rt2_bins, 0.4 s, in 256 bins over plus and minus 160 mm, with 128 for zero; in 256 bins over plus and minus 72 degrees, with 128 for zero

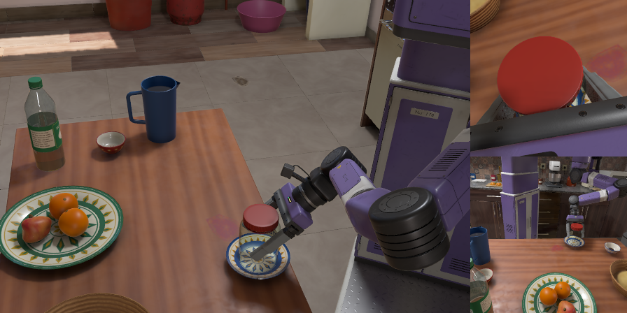R 473 -447 75, 36 -63 -69, -87 -49 0, 89. Camera 1371 -189 964, -77 -26 -58, -34 94 3

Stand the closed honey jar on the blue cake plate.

0 128 128 129 128 127 128 0
